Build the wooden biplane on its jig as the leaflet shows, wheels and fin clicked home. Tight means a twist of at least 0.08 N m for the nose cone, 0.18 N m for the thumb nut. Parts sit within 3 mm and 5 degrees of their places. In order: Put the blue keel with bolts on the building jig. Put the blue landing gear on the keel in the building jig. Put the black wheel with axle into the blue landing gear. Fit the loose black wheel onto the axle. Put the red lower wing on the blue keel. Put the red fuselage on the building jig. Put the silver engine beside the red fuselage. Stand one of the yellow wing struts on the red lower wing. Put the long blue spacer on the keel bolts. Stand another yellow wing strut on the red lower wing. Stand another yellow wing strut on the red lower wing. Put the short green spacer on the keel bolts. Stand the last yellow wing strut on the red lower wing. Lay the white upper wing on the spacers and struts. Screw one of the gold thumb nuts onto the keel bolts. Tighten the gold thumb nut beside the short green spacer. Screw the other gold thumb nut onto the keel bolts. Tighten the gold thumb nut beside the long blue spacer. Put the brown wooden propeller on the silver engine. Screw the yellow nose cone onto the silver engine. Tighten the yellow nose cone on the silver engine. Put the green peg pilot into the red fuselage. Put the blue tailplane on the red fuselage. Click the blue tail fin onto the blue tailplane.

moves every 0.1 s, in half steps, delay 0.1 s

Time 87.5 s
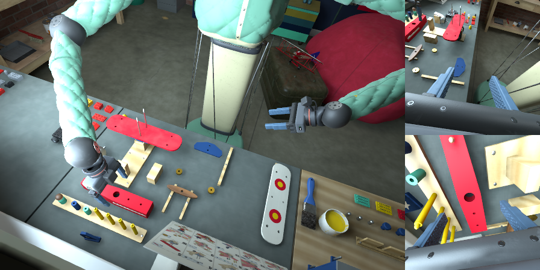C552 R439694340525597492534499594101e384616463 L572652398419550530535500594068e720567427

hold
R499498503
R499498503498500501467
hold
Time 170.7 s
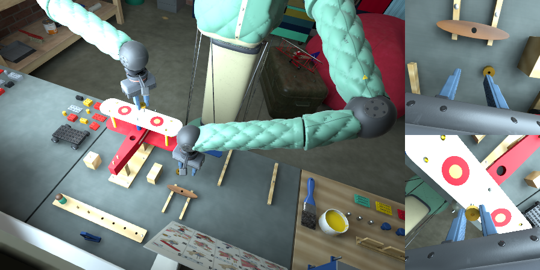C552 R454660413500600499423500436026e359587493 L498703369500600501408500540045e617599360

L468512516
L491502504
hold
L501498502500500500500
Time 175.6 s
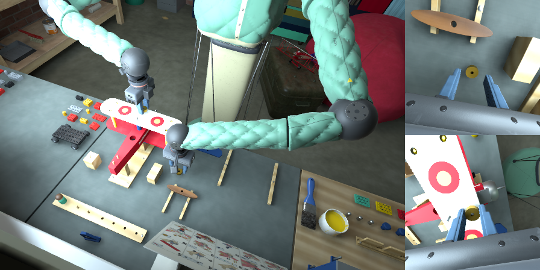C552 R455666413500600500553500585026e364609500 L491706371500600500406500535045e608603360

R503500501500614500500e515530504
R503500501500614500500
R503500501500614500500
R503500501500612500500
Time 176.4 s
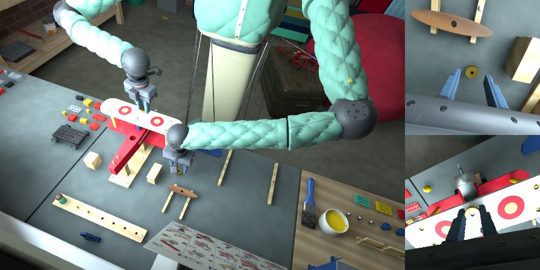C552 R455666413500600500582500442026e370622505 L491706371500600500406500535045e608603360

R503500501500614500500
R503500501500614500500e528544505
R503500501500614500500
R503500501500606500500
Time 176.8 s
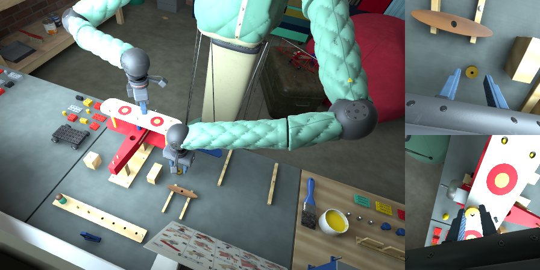C552 R455666413500600500515500401026e374631508 L492706371500600500406500535045e608603360

R503500501501570502500
R503500501501526502500
hold
R503500501500500500500
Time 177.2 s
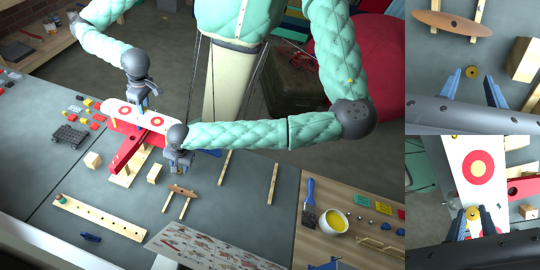C552 R455666413500600500465500406026e378637509 L492706371500600500406500535045e608603360

R503500501500498500510
R503500501500490500509
R503500501500474500500
R503500501500440500500e483472486
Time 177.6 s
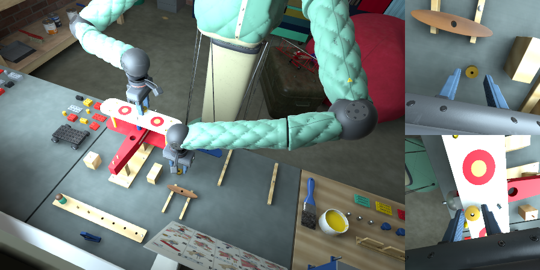C552 R455666413500600500469500405035e378637509 L491706371500600500406500535045e608603360

R503496501500406500500
R503496501500390500500
R503496501500386500500
R503496501500386500500
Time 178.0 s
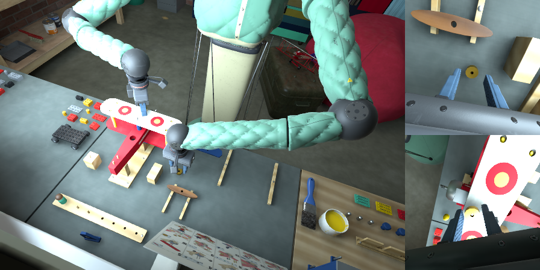C552 R455666413500600500523500403035e374630507 L491706371500600500406500535045e608603360

R503496501500388500500e479458481
R503496501500384500500
R503496503500386500500
R503496503500386500500
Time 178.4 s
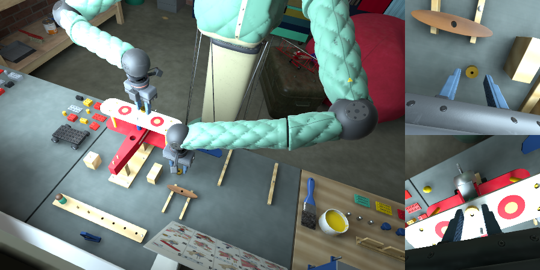C552 R455666412500600500591500459035e369621504 L491706371500600500406500535045e608603360

R501496502500388500500
R503496501500386500500
R503498501500386500500e488466481
R503496501500386500500
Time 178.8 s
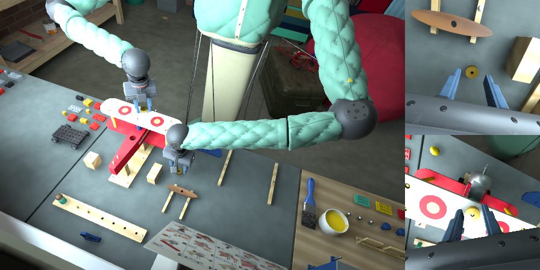C552 R455666413500600500593500537035e366614502 L491706371500600500406500535045e608603360

R503496501500386500500
R503496501500386500500
R503496501500384500500
R503496501500384500500
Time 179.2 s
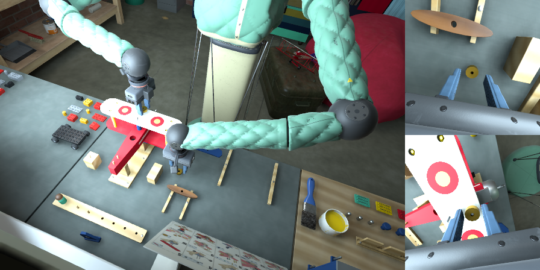C552 R455666413500600500547500588035e364608500 L491706371500600500406500535045e608603360

R503496501500386500500e494470481
R503498501500386500500
R503496501500386500500
R503498503500386500500
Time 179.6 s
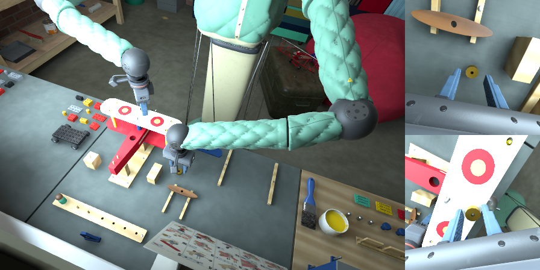C552 R455666413500600500458500591035e362602497 L491706371500600500406500535045e608603360

R503496501500386500500
R503496501500386500500
R503496501500386500500e495472483
R503496501498384501500
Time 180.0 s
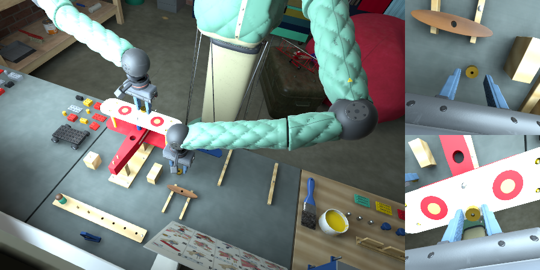C552 R455666413500600500406500533035e361597495 L491706371500600500406500535045e608603360

R503496501498384501500
R503498503500388500500
R501496502500392500500
R501496502500432500500
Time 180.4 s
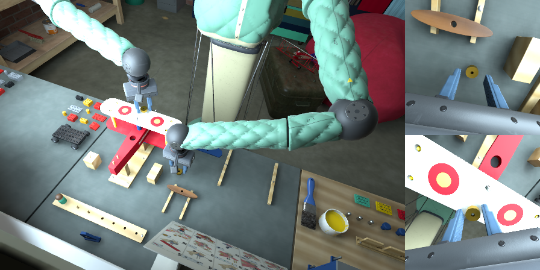C552 R455666413500600500411500454035e360591493 L491706371500600500406500535045e608603360

R503496501500472500500
hold
R503498501
R503498501500504500465
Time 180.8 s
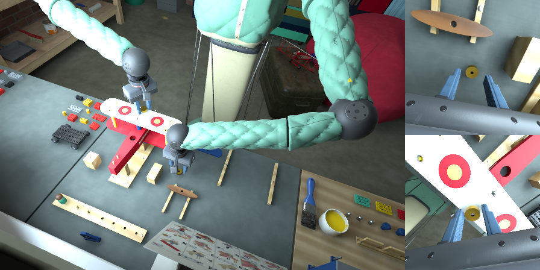C552 R455666413500600500423500436035e360590492 L491706371500600500406500535045e608603360

R503498501500514500500
R503498501500532500500
R503498501500564500500
R503498501500594500500e504518500
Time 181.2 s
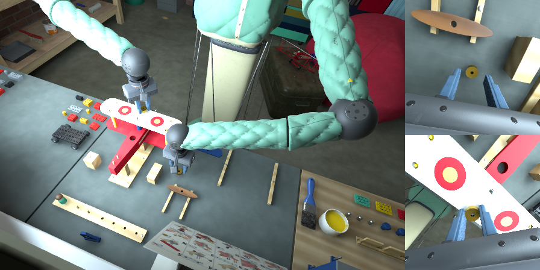C552 R455666413500600500414500449025e360590493 L491706371500600500406500535045e608603360

R503498501500610500500
R503498501500612500500
R503498503500614500500
R503498503500616500500
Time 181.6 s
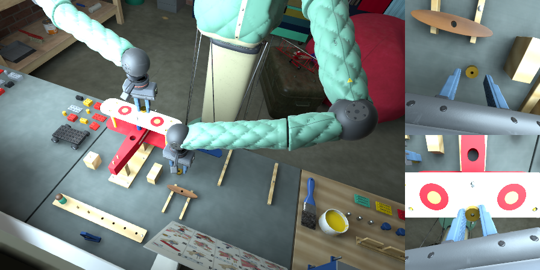C552 R455666413500600500403500522025e360594494 L491706371500600500406500535045e608603360

R503498501500616500500
R503498501500614500500e508524503
R503498503500614500500
R503498501500612500500
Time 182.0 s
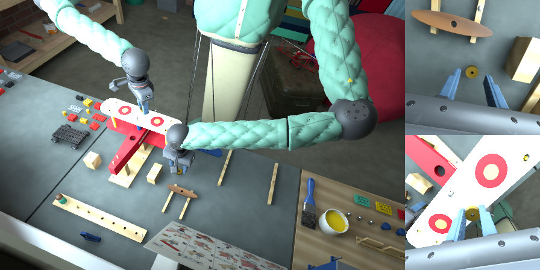C552 R454666413500600500449500586025e361600496 L491706371500600500406500535045e608603360

R503498501500614500500
R504498500500614500500
R504498500500614500500
R503498501500614500500e511528504
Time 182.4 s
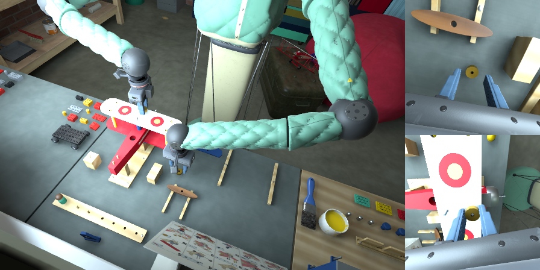C552 R455666413500600500516500599025e363606499 L491706371500600500406500535045e608603360

R503498501500614500500
R503498501500614500500
R503498501500612500500
R503498501500612500500
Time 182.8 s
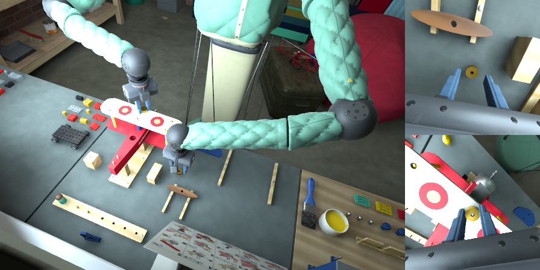C552 R455666413500600500588500547025e365612501 L491706371500600500406500535045e608603360

R503498501500612500500e515532504
R503498501500614500500
R503498501500616500500
R503498501498614501500
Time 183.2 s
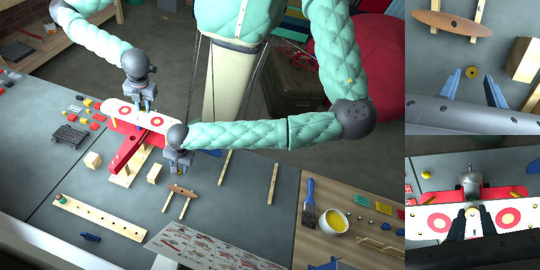C552 R455666413500600500595500469025e368618503 L492706371500600500406500535045e608603360

R503498501498614501500
R503498501500614500500e522538506
R503498501500614500500
R503498501500614500500
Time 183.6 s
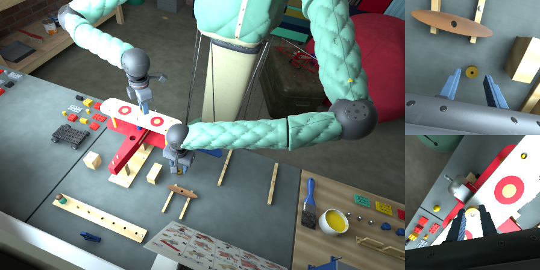C552 R455666413500600500553500415025e372626506 L491706371500600500406500535045e608603360

R503498501500614500500
R503498501500606500500e530544504
R503498501501568502500
R503498501501526502500
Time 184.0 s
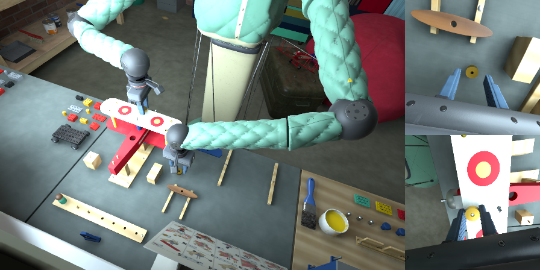C552 R455666413501600500476500403025e377635509 L491706371500600500406500535045e608603360

hold
hold
R503498501500490500510
R503498501500474500500
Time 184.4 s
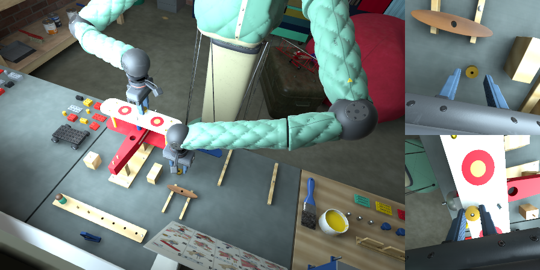C552 R455666413500600500465500406025e378636509 L491706371500600500406500535045e608603360

R503498501500440500500
R503496501500408500500
R501496502500392500500e474454481
R501496502500386500500
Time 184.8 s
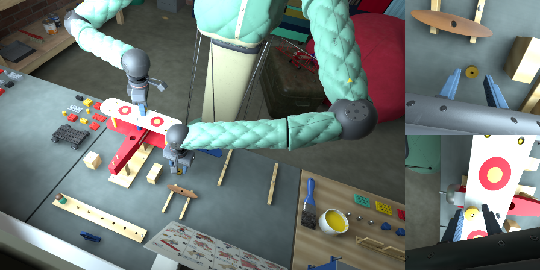C552 R455666412500600500513500401035e375632507 L491706371500600500406500535045e608603360

R503496501500386500500
R503496501500388500500
R503496501500386500500
R503496503500386500500e483462481
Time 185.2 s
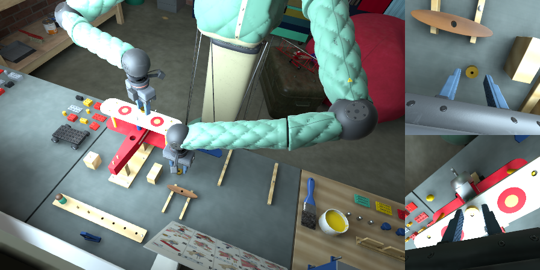C552 R455666412500600500581500441035e370623505 L491706371500600500406500535045e608603360

R503496503500386500500
R501496502500388500500
R502496499500386500500
R503496501500384500500
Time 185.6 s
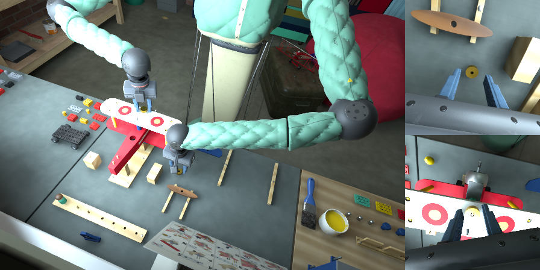C552 R455666413500600500598500518035e367615502 L491706371500600500406500535045e608603360

R503498501500388500500
R503496501500386500500e489466481
R503496501500386500500
R503496501500386500500
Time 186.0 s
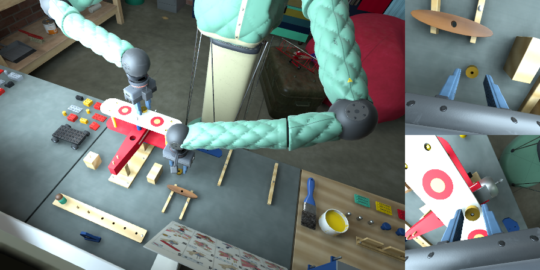C552 R455666413500600500555500584035e364609500 L491706371500600500406500535045e608603360

R503498503500386500500
R503496501500388500500
R503496501501388502500
R503496501500388500500
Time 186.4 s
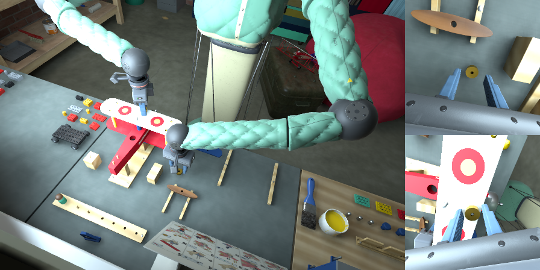C552 R455666413500600500477500597035e362603498 L491706371500600500406500535045e608603360

R503498501500386500500e495470483
R503496501500384500500
R503496501500388500500
R503496503500386500500
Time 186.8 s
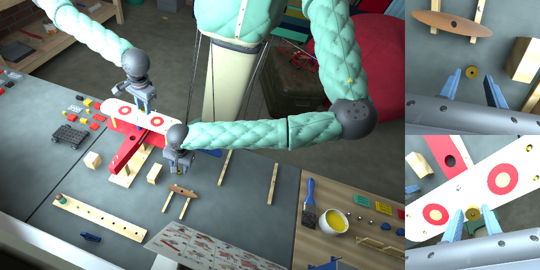C552 R455666412500600500414500551035e361597495 L491706371500600500406500535045e608603360

R502496504500384500500
R503496501500386500500
R503498501500386500500
R503496501500392500500e495474485
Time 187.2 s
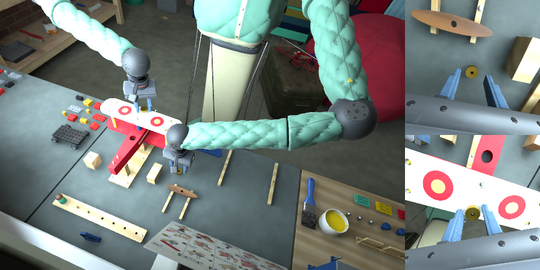C552 R455666413500600500404500472035e360593493 L491706371500600500406500535045e608603360

R503496501500432500500
hold
R503498501500496500500
hold
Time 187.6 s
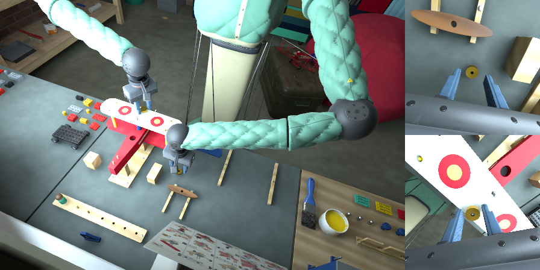C552 R455666412500600500423500436035e359589492 L491706371500600500406500535045e608603360

hold
R503498503500514500465
R503498503500532500500
R503498501500566500500
R503496501500594500500
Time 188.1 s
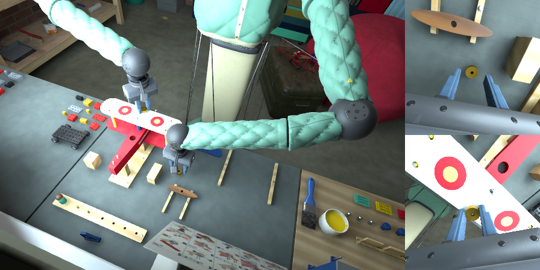C552 R455666413500600500414500448025e360590492 L491706371500600500406500535045e608603360

R503496501500612500500
R503498501500612500500
R503498501500614500500e507522501
R503498501500614500500
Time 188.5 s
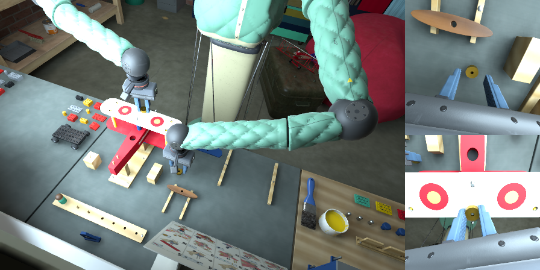C552 R455666413500600500403500523024e360595494 L491706371500600500406500535045e608603360

R503498501500614500500
R503498501500614500500
R503498501500614500500
R503498501500614500500
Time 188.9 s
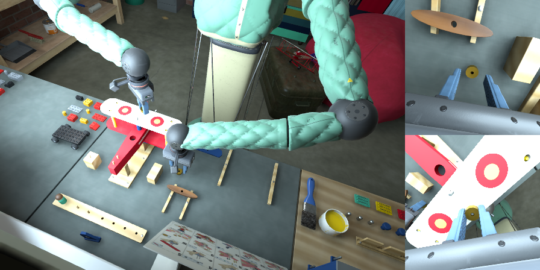C552 R455666413500600500449500586024e361599496 L492706371500600500406500535045e608603360

R503498501500616500500
R503498501500614500500e510526502
R503498501500614500500
R503498501500614500500
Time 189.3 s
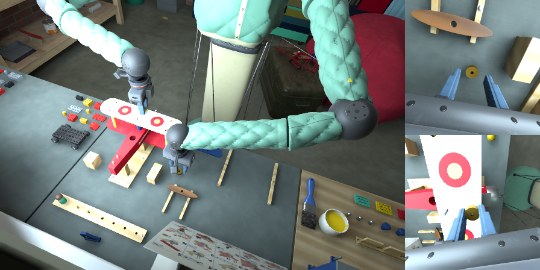C552 R455666413500600500527500596024e363605499 L491706371500600500406500535045e608603360

R503498501500612500500
R503498501500612500500
R503498501500614500500
R503498501500614500500e513530505
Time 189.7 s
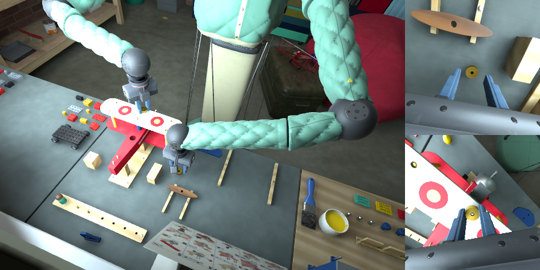C552 R455666413500600500588500548024e365611501 L491706371500600500406500535045e608603360

R503498501500614500500
R503498501500614500500
R503498501500614500500
R503498501500612500500
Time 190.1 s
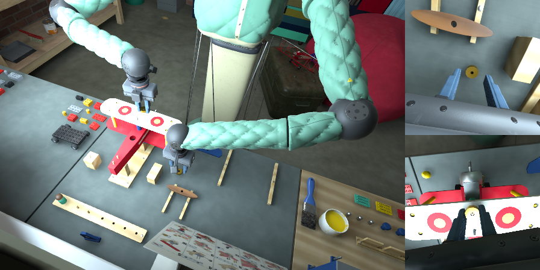C552 R455666413500600500598500479024e368618503 L491706371500600500406500535045e608603360

R503498501500614500500e518536507
R503498501500614500500
R503498501498614501500
R503498503498616501500
